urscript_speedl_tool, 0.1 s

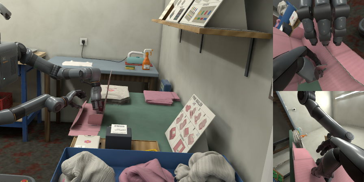R -308 552 1718, 65 52 55, 0 -73 68, 51, tips 15 15 124, 27 82 125, 6 82 124, -16 82 121. L -208 594 1750, 21 93 31, -9 -29 95, 25, tips 17 -34 122, 24 -50 119, 6 -103 124, -13 -45 110. Base. Camera 626, 2 26 97, 100 -8 0

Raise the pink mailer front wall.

speedl(in_tool([0.016, -0.022, -0.066, 0.42, 0.27, 0.72]), a=5) # right
rq_move(84) # right
set_thumb([0.004, -0.015, -0.004]) # right
set_index([0.000, 0.000, 0.000]) # right
set_middle([0.000, 0.000, 0.000]) # right
set_ring([0.000, 0.000, 0.000]) # right
speedl(in_tool([0.000, 0.000, 0.000, 0.00, 0.00, 0.00]), a=5) # left
rq_move(228) # left
set_thumb([0.000, 0.000, 0.000]) # left
set_index([0.000, 0.000, 0.000]) # left
set_middle([0.000, 0.000, 0.000]) # left
set_ring([0.000, 0.000, 0.000]) # left
set_base([0.000, 0.000, 0.00])
